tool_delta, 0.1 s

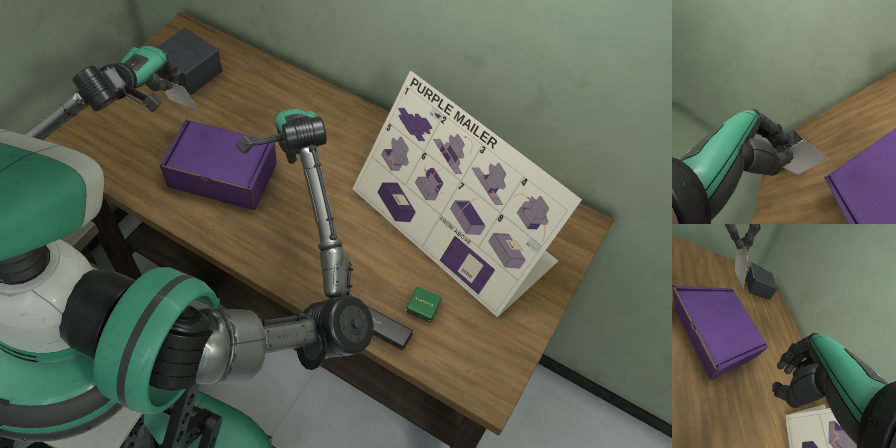R -96 1135 908, -1 100 7, -22 -7 97, 21, tips 14 29 124, 21 65 125, 4 64 125, -12 65 122, -28 67 109. L -347 1097 1060, 17 92 35, -39 39 -83, 0, tips 15 -42 123, 24 -52 125, 6 -53 125, -10 -43 56, -22 -42 51. Base. Camera 2103, 0 84 54, 100 0 0

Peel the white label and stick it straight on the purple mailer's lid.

R501500500500500500499t500500500i500499500m500499500r500499500l500499500 L540519500516497496500t502486494i498507497m500507497r500500500l500500500 B500500500
